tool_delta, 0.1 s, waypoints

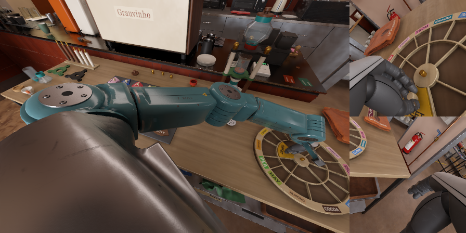R 491 321 -274, 0 100 0, 95 0 31, 96, tips 15 -12 123, 21 106 124, 4 106 125. L 498 485 196, 1 100 0, -97 1 -23, 8, tips 15 -35 124, 24 -59 125, 7 -57 125. Base. Head 52 52. Camera 523, 0 78 62, 100 0 0

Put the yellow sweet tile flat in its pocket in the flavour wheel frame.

R500500501t500500500 L500500501499500499497t500499500i500501500m500502499 B500500500 E499500
